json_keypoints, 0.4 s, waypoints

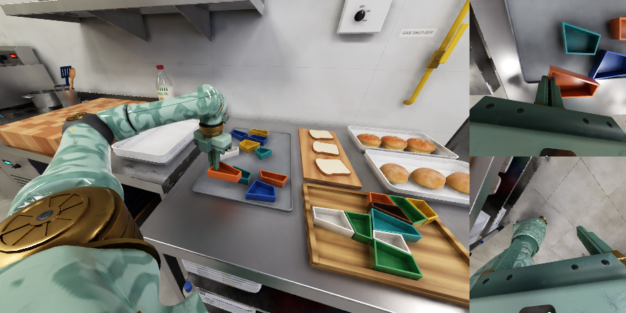R 348 -329 1088, 0 0 -100, -1 -100 0, 110. L 392 453 968, 0 0 -100, 31 -95 0, 3. Base. Head 50 34. Camera 160 68 1304, 53 64 -56, 77 -64 0
{"right": {"points": [347.9, -328.7, 1207.5, 348.4, -263.8, 1087.4, 347.6, -393.8, 1087.6]}, "left": {"points": [392.4, 453.5, 1088.4, 395.5, 442.2, 968.4, 388.2, 464.3, 968.4]}, "base": [0.0, 0.0, 0.000], "head": [0.878, 0.592]}

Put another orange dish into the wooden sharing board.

{"right": {"points": [347.7, -328.8, 1207.5, 348.3, -263.9, 1087.5, 347.4, -393.9, 1087.6]}, "left": {"points": [392.4, 453.8, 1088.8, 395.1, 443.9, 968.8, 388.8, 463.1, 968.8]}, "base": [4.1, 3.9, -0.021]}
